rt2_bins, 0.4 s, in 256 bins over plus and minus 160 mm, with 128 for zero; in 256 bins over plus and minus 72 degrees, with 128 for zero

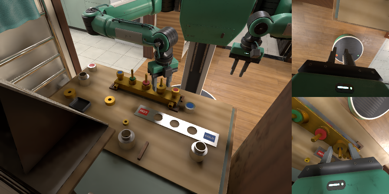R 521 -161 82, 1 2 -100, -64 76 1, 54. L 380 141 118, 0 0 -100, -16 -99 0, 26. Camera 1076 -76 560, -69 -19 -70, -27 96 1

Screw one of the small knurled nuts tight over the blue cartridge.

0 128 128 128 128 128 129 129 128 128 128 128 128 128 194
